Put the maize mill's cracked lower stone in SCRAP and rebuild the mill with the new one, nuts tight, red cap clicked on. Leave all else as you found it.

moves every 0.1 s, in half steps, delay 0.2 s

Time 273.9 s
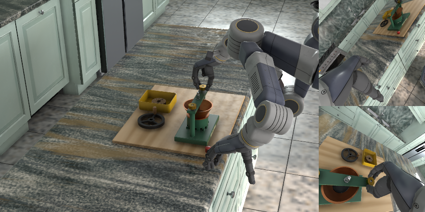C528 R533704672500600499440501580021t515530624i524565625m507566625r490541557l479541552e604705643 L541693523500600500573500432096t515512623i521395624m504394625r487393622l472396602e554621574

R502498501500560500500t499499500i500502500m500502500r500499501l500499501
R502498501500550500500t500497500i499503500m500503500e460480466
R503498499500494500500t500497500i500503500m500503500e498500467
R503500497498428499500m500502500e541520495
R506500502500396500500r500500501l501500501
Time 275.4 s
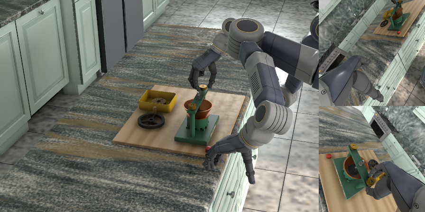C528 R533704673501600500411501454028t515525624i524568626m507568625r490540565l478539558e598701653 L541693524500600500573500432096t515512623i521395624m504394625r487393622l472396602e554621574

R504498500500476500500t501504499i500497499m500498499r500500499e510490543
R506500500500548500500t501509497i499496498m500496498r500500497l501501498
R506500496500594500500t501511497i499494498m499494498
R506498496500610500500r500500497l501501497
R503498497500612500500t502508498m500494498r500500497
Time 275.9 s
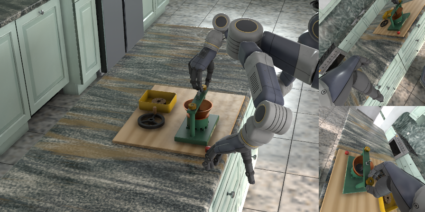C528 R533704673501600500416500446021t515531624i524566625m507567625r490540564l479539558e602702656 L541693524500600500573500432096t515512623i521395624m504394625r487393622l472396602e554621574

R503498497500610500500r500500497l500500498
R503498497502610501500r500500497l500500498
R503498497502612501500r500500497l500500498
R503498497502612501500
R501498498502610501500r500501498l500501498
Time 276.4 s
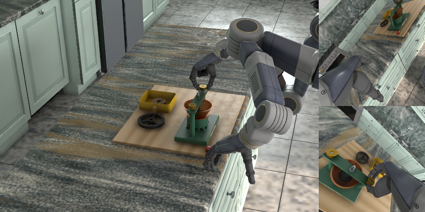C528 R533704672501600499411501545020t515531624i524566625m507567625r490540560l479540555e609707645 L541693524500600500573500432096t515512623i521395624m504394625r487393622l472396602e554621574

R501496498502598501500t500504499i499497499m500497499r500500499l500500499
R503496499502578501500t499500500i500501500m500501500r500500501l500500501
R503498499500562500500t500499500i500502500m500502500
R502496501500556500500t500498500i500503500m500503500e456480469
R503498499500506500500t500497500i500503500m500503500e488496465
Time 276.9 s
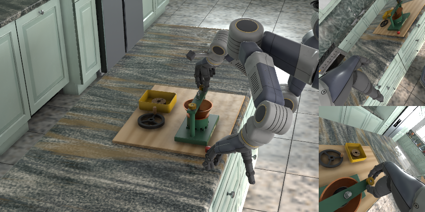C528 R533704672500600500478500598023t515530624i524567625m507568625r490540559l478540553e598703642 L541693524500600500573500432096t515512623i521395624m504394625r487393622l472396602e554621574

R503500497500438500500i500502500m500501500
R506500502500402500500t500497500r500500502l500500501
R506498502500392500500r500500503l500500502
R504498502500390500500t501498500r500500504
R502498501499392502500t501498500r500501503l500500502
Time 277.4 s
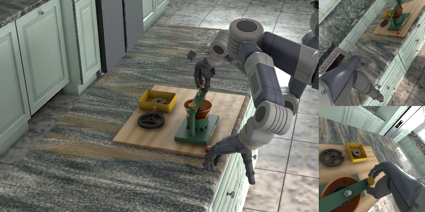C528 R533704672501600499445501584029t514526624i524570625m507570625r490540561l478540555e605706640 L542693523500600500573500432096t515512623i521395624m504394625r487393622l472396602e554621574

R502498501499392502500r500500502
R502498501499392502500r500500502l500500502
R501498503499392502500
R501498503499392502500t500501500i499498500m500498500r500500502l501499502
R501498503499404502500t500504500i499495500m500495500
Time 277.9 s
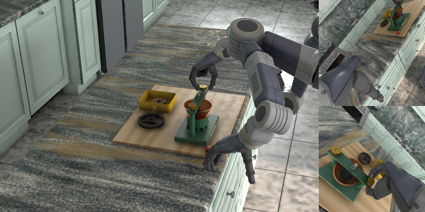C528 R534704673501600500400501495031t515524624i524570625m507570625r491540565l478540558e603705648 L541693523500600500573500432096t515512623i521395624m504394625r487393622l472396602e554621574

R502498501499422502500i500495500m500495500
R503498499500434500500t500503500i500495500m500495500e477476545
Rt500503501i500500499m500500499e504486547
R504498500500532500500i500501500m500501500
R507500499500588500500t500502499i500496499m500497499r500500499
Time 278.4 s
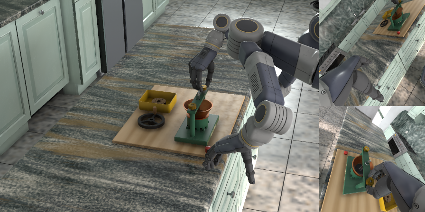C528 R533704673500600500432501427023t515528624i524566626m507565626r491540566l479539559e597699660 L541693524500600500573500432096t515512623i521395624m504394625r487393622l472396602e554621574

R506498496500608500500t500506498i499493499m500494499r500500497l500500498
R504498495500610500500t501510496i499491498m499491497
R503500499502608501500r500500497l501500497
R503500499502608501500t501507498r500500497
R503498499500610500500i499495498l501501498
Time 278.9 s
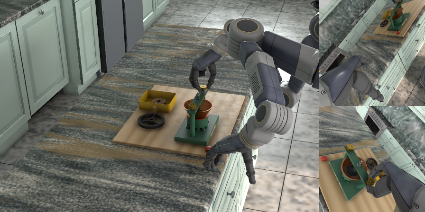C528 R533704672501600499400501502020t515531623i524564625m506567626r491540564l479539557e608706648 L541693523500600500573500432096t515512623i521395624m504394625r487393622l472396602e554621574

R504498500500610500500t501508498r499500497l500500498
R503498499503608499500i499495499l500500498
R503498499503600499500t500505499i499497500m500495499r500500499l500500499
R503498499501582498500t499501500i500499500m500499500r501500501l500500501
R504498500500564500500t499499500i500501500m500502500
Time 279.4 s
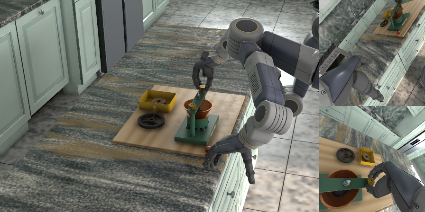C528 R533704672500600499450500586020t516531623i524564625m506566626r490540560l479540554e603705643 L541693524500600500573500432096t515512623i521395624m504394625r487393622l472396602e554621574

R504498500500558500500t499498500i500502500m500503500e458482476
R503498499500518500500t499497500i500503500m500503500e480492466
R503500497501450498500
R504500500500406500500t500499500
R504498502500392500500
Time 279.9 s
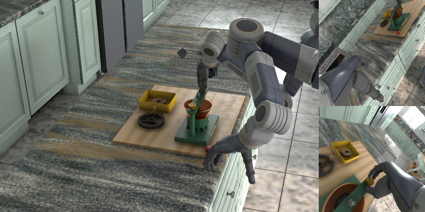C528 R533704672500600499486501599026t515527624i524568626m506570626r491540561l479540555e599703638 L541693523500600500573500432096t515512623i521395624m504394625r487393622l472396602e554621574

R504498502500390500500
R504498502499392502500
R502498501499392502500i500499499
R502498501499392502500
R502498501499392502500
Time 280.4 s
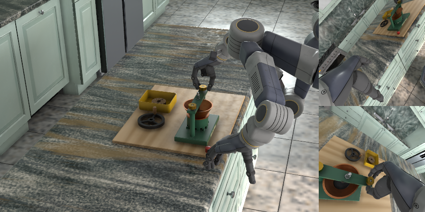C528 R534704673501600500408501540028t515527624i525569626m506570626r491540561l479540555e607707643 L542693524500600500573500432096t515512623i521395624m504394625r487393622l472396602e554621574

R501498503499390502500
R501498503499400502500t500503501i499497501m500493499r499501505l500499504
R501496503499420502500
R500496500500434500500t500503500i499496500
R503498499500444500500i500498499m500498499e491476555
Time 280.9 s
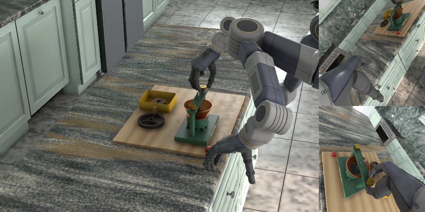C528 R533704673500600500416500446024t515528624i524567626m506567626r491540564l479539557e597701655 L541693524500600500573500432096t515512623i521395624m504394625r487393622l472396602e554621574

R505498498500466500500t500506498i499496498m500497498r500500499l500501499
Rt501511497i499495499m500496498r500500497l501500497
Ri499494499m500494498l501501497
Rr500500497
R503498499500512500500r500500497l501500498
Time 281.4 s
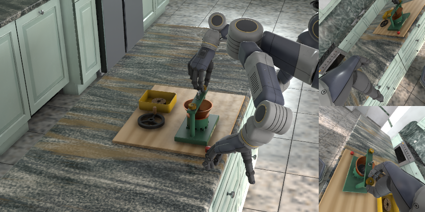C528 R533704673500600500439500421021t515531624i524567625m506566625r490541564l479539557e596697662 L541693524500600500573500432096t515512623i521395624m504394625r487393622l472396602e554621574

R505500498500552500500l500500498
R505500498500592500500r500500497l500500498
R505498498500606500500t501508498l500500498
R503500497500610500500t502509498r500501497l500501498
R503500497500612500500m500493497l500501498
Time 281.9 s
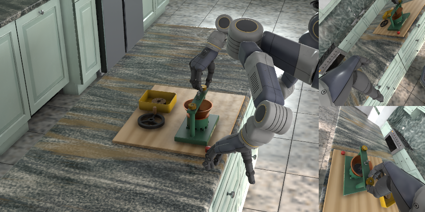C528 R533704673500600500410500457020t515531624i524566626m506566625r490540560l479540554e603703654 L541693524500600500573500432096t515512623i521395624m504394625r487393622l472396602e554621574

R503498497500610500500r500501498
R503500497501610498500l500501499
R502500496503610499500
R502498496502610501500i499494498m500494498r499501499l500501499
R502498496502606501500t501506498i499496499m500496499
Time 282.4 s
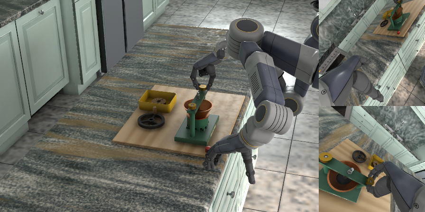C528 R533704673501600499417501556020t515531624i524567626m506565625r490541557l478541552e608706644 L541693524500600500573500432096t515512623i521395624m504394625r487393622l472396602e554621574

R501498498502586501500t500502500i500499500m500499500r501500500e451482497
R501498498502566501500t500499500i500501500m500501500r501499501l500499501
R502498501500560500500t502498500i500503500m500502500e457480478
R501498498500532500500t502497500i500504500m500504500e472486458
R501498498500468500500t502498500m500503500
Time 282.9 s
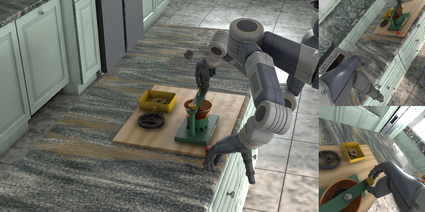C528 R533704672499600500485500599023t513529624i524567625m506566625r491541557l478541551e597702641 L541693524500600500573500432096t515512623i521395624m504394625r487393622l472396602e554621574

R504500500500416500500
R506498502500398500500t500498500r500500501l501500501
R506498502500394500500t500498500i500499500r500498503l501499504
R504498502502394501500t500498500
R502498501499396502500r499500505
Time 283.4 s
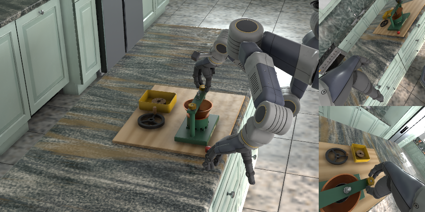C528 R533704672501600499437501578029t515526624i524571626m506569625r491541558l478541552e606706641 L542693523500600500573500432096t515512623i521395624m504394625r487393622l472396602e554621574

R502500501499396502500t500499500l500500503
R502500501499396502500t500504500i500494500m500495500r499501505l500499504
R502498501500394500500
R503496503499410502500t500504500i500494500m500495500
R504498502499452502500t501500500i499498499m500499499
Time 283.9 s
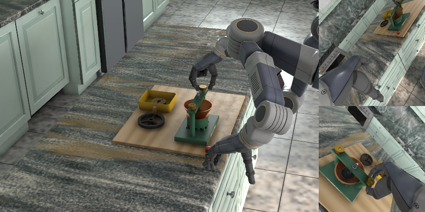C528 R533704673501600500401501488026t515526624i524567626m506567625r490540565l479539559e603704649 L541693523500600500573500432096t515512623i521395624m504394625r487393622l472396602e554621574

R505498498t501504499i499496499m500498499r500500499l500500499
Rt501508498i499493498m500496498r500500497l501500497
Rt501510497i499492498m500495498
R503498497500514500500t501516495i498488496m500491496r500500497l501501497
R503498497501544498500t503527489i497482494m499485494r500500497l501500497
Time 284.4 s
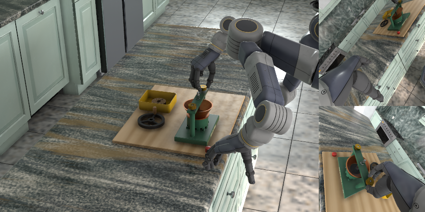C528 R533704673500600500409500458021t515530624i524567626m506565625r490540564l479539558e600703652 L541693524500600500573500432096t515512623i521395624m504394625r487393622l472396602e554621574

R504498495501568498500t505533485i497479492m499483492l500500498
R504498495500576500500t505529487i497481493m499485493r500500497l500500498
R503498497500578500500t508533485i497479493m499482492l500501498
R503498497500578500500r500501497l500501498
R503498497502580501500l500501498
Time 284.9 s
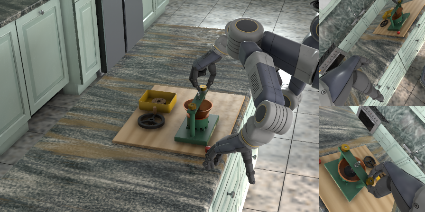C528 R533704673501600499400501508018t511532623i524565625m506565625r490540560l479539554e607706645 L541693524500600500573500432096t515512623i521395624m504394625r487393622l472396602e554621574

R503498499503580499500t512533485r500501498
R503498499501578498500
R504498500500580500500t515531486i497484493m500482492r500501499l500501499
R503498497500572500500t517528488i496484494m501485494
R502496496501550498500t519525490i495485494m501488495r500501499
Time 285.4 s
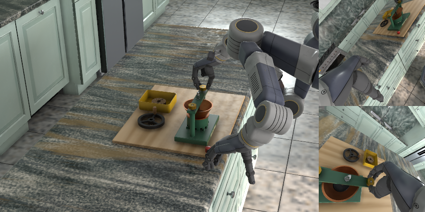C528 R533704672500600499431501573015t506533622i525563625m505563624r490541557l478541552e606706640 L541693524500600500573500432096t515512623i521395624m504394625r487393622l472396602e554621574

R503498499500492500500t520524491r499501499
Ri495483494
Rt518525490m499492496r500501500
Rm499494497
hold
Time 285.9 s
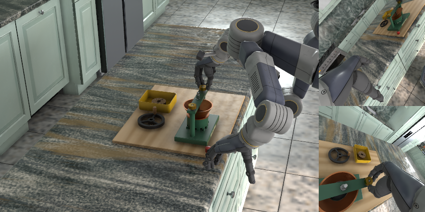C528 R534704674500600499445501583014t512533623i523565626m506558623r490542556l478542551e605706640 L542693524500600499573500432096t515512623i521395624m504394625r487393622l472396602e554621574

R499500497500500500500t514524490m500496499
hold
R498498495
hold
Rt513522491i498483494m500499499
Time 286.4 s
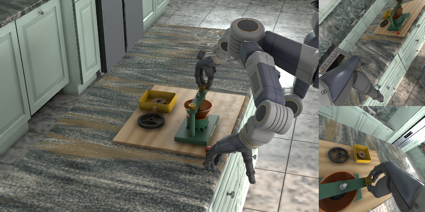C528 R535704674500600499445501584013t513533623i523565626m506557623r490543556l478542551e605706640 L542693524500600500573500432096t515512623i521395624m504394625r487393622l472396602e554621574

Rt506510497i499492498m500499500
Rt500499500i500501500m500501500
Rt500498500i500502500m500502500
Rt501498500i499503500m500503500
Rt501497500i499504500m500504500
Rt503493500i500505500m500509501r500498502l500499501
Rt503493501i501502500m500511502r500499504l501498505
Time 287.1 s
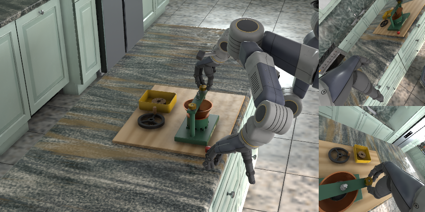C528 R534704673500600499445501584021t512529623i523569626m506561623r490543556l478542551e605706640 L541693524500600500573500432096t515512623i521395624m504394625r487393622l472396602e554621574

Rt502495501r500497505l500499504
Rt501499501m500504501r500499506l500499503
Rt501499500i500501499l500500502
R501494498t500498500i500502499m500502500r500501503
R496484494500498500500t500498500i500502500r500500502l501500502
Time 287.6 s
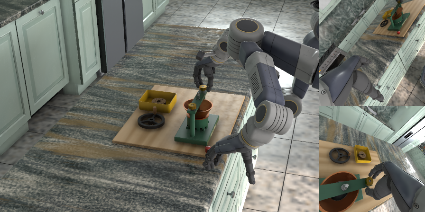C528 R534704673500600499445501583034t515523624i524571626m506571625r490540563l478540556e605706640 L541693523500600500573500432096t515512623i521395624m504394625r487393622l472396602e554621574

R483474493500494500500r500500502
R472468495502488501500l500500502
R452472495502480501500
R431480495500472500500
R418494494500468500500
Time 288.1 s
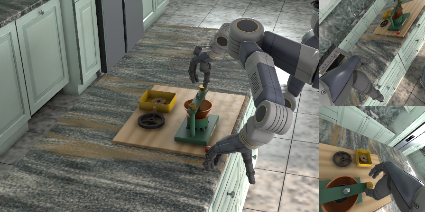C528 R527698672500600500437500578038t515521624i524573626m506573625r490540566l478540558e597702641 L541693523500600500573500432096t515512623i521395624m504394625r487393622l472396602e554621574

R412510492499466502500l501499501
R412530492499466502500
R416548494501466503500
R422562494501468503500
R427572494499470502500
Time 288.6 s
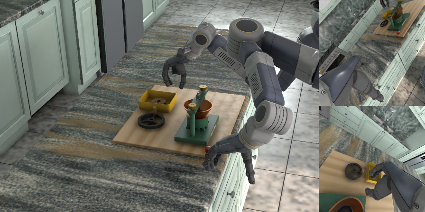C528 R502703670501600500416501554038t515521624i524573626m506573625r490540566l479539560e587696644 L541693523500600500573500432096t515512623i521395624m504394625r487393622l472396602e554621574

R433576494499474502500
R444572494501478503500
R461558495501484503500
R476538496501490503500
R489520500501494503500
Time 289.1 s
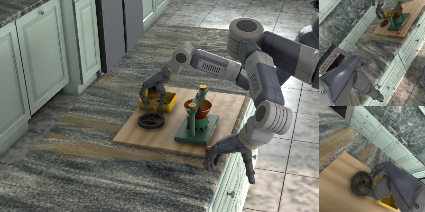C528 R485722669501600500406501533038t515521624i524573626m506573625r490540566l479539560e583693646 L541693524500600500573500432096t515512623i521395624m504394625r487393622l472396602e554621574

hold
hold
R503498499
hold
hold
hold
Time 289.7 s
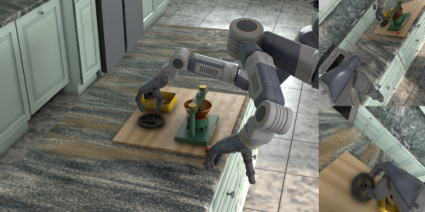C528 R483725669500600500405500530038t515521624i524573626m506573625r490540566l479539560e583693646 L541693524500600500573500432096t515512623i521395624m504394625r487393622l472396602e554621574

R504498502
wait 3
R503500499t500499500i500501500
Rt500490501i500513499m500506500r500500502
Rt500471499i500533495m500523499r499504520l501498507
Rt500455490i498546487m499541492r496530544l498511533
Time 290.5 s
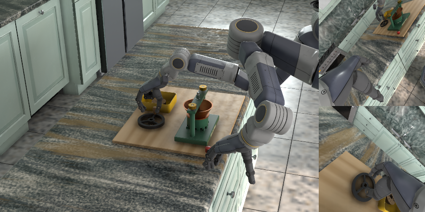C528 R483725669500600500405500530042t515518625i524576626m506574625r490540566l479539560e583693646 L541693524500600500573500432096t515512623i521395624m504394625r487393622l472396602e554621574

Rt500456482i497540483m498546485r495570542l493549544
Rt499471483i498525486m498531487r497578519l489583517
Rt500486490m499518490r501559494l493571493
Rm500507495r502527490
Rt501498497r501511494l500510490
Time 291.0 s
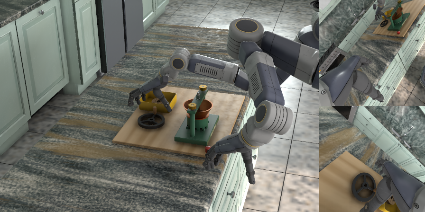C528 R483725669500600500405500530096t514466609i521629608m504627611r486619611l470613595e583693646 L541693524500600500573500432096t515512623i521395624m504394625r487393622l472396602e554621574

Rt501505504i500494505m500493506r501496505l502496504
R504500502t500512509i500488510m500488510r500489509l502495505
R506504502i500487510m500488510r500488509l501495505
R507510505t500509506i500494504m500494504r500494504l501497503
R507518505t500502502m500499500r500498502
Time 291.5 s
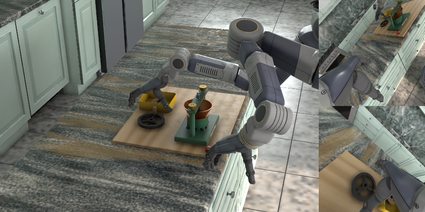C528 R484725669500600500405500530096t515473615i521619616m504620617r487619614l472616594e583693646 L541693523500600500573500432096t515512623i521395624m504394625r487393622l472396602e554621574

R505528504t500502501i500496502m500498500l500499501
R504536502t500496497i500498501m500499501
R502540501t500500499i500499501
R503536499t500507504i500495504m500494505r500494504l500494504
R503524499t500511506i500490506m500488506r500487506l500489508
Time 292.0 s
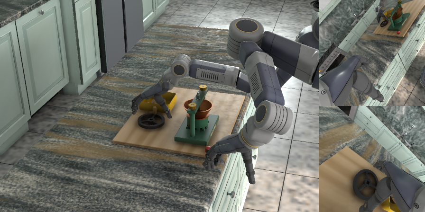C528 R484734670500600500405500530096t515475616i521615618m504617619r487617616l472614595e585695646 L541693524500600500573500432096t515512623i521395624m504394625r487393622l472396602e554621574

R503512499t500511506i500488506m500487505r500486505l500490507
R503504499i500488504m500488503r500488502l500492505
Rt500507503i500501500m500497501r500495500l500497502
Rt500504501i500502499l500498501
R503500499t501516504i499495502m500496501
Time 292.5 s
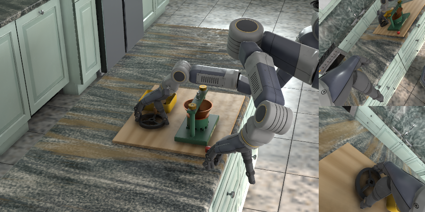C528 R484738670500600500405499530096t515487622i521605624m504604625r488600621l472601604e586695646 L541693523500600500573500432096t515512623i521395624m504394625r487393622l472396602e554621574

Rt501527504i499484504m500491501
Rt501531503i499482504m500489501
Ri499481504m500485500r500499500l500499500
Rt500532504i499479505r500496500l500497502
hold
Rt500533503
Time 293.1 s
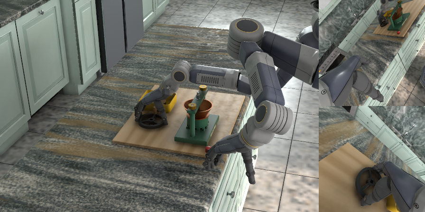C528 R484738670500600500405500530096t515491624i521605624m504603625r487600621l472599605e586695646 L541693523500600500573500432096t515512623i521395624m504394625r487393622l472396602e554621574

R504502500t500535504m501487500r500495501
R504498500
R507488499
R512468496500502500500
R518446492
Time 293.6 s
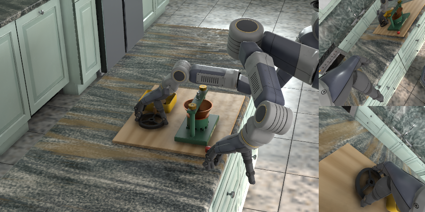C528 R485737670500600500405500530096t515489623i521604625m504602625r487597622l472597606e586695646 L541693523500600500573500432096t515512623i521395624m504394625r487393622l472396602e554621574

R531428489500504500500
R538418485
R544412483498504499500
R548412483498506499500
R553416481501506498500
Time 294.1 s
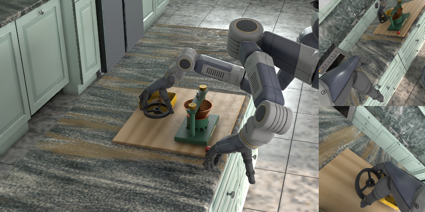C528 R492720668499600500406499533096t514489623i522603625m504601625r487597622l472597606e588697645 L542693523500600500573500432096t515512623i521395624m504394625r487393622l472396602e554621574

R558420479501506498500
R564428476500506500500
R570440477500508500500
R578456474499508497500
R581474471499508497500
